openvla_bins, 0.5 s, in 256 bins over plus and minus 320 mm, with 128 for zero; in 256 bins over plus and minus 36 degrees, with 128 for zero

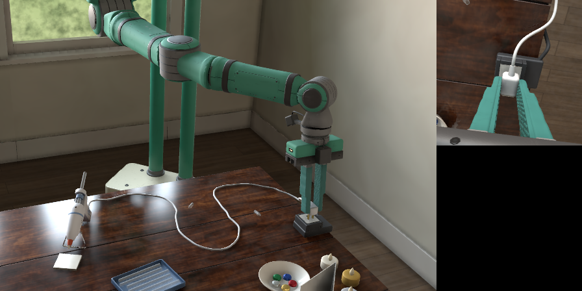R 223 145 1484, 0 95 32, 90 -14 41, 23. Camera 1758, 6 -89 -45

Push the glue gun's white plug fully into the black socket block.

128 127 127 128 128 128 0
